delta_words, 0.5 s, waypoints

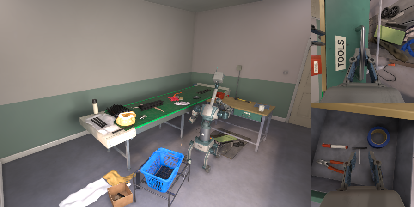R 1234 1096 2969, 38 76 53, 81 0 -58, 35. L 1069 1196 2884, 86 48 15, -40 84 -38, 11. Base. Camera 1236, 0 33 94, 100 1 0

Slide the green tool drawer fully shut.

R right 7 up 56 near 111 tipaway 6 ccw 5 tipright 4 open 61 L down 5 tipaway 0 close 11 B500500500
